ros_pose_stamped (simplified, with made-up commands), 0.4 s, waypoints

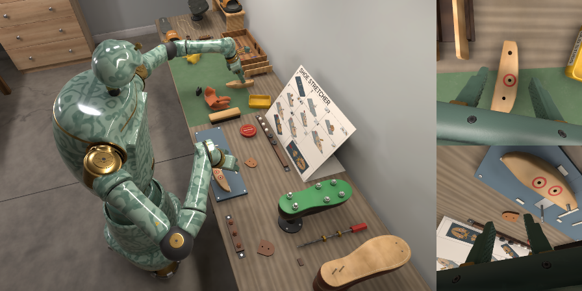R 489 -96 118, 39 34 -86, -88 42 -23, 42. L 580 554 63, 41 1 -91, 1 -100 0, 60. Base. Camera 474 -766 1015, -3 66 -75, 100 -1 -4
right_pose: {position: {x: 0.4892, y: -0.0965, z: 0.1184}, orientation: {x: -0.538, y: 0.799, z: 0.033, w: 0.266}}
right_gripper: {position: 0.0421}
left_pose: {position: {x: 0.5796, y: 0.5536, z: 0.0633}, orientation: {x: -0.978, y: -0.005, z: -0.209, w: 0.003}}
left_gripper: {position: 0.0600}
base: {forward: 0.0000, left: 0.0000, turn_left: 0.000}

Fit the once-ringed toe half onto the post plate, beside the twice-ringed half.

right_pose: {position: {x: 0.5018, y: -0.1091, z: 0.1198}, orientation: {x: -0.762, y: 0.585, z: -0.079, w: 0.266}}
left_pose: {position: {x: 0.5793, y: 0.5530, z: 0.0639}, orientation: {x: -0.977, y: -0.005, z: -0.211, w: 0.003}}
base: {forward: 0.0001, left: 0.0004, turn_left: -0.001}
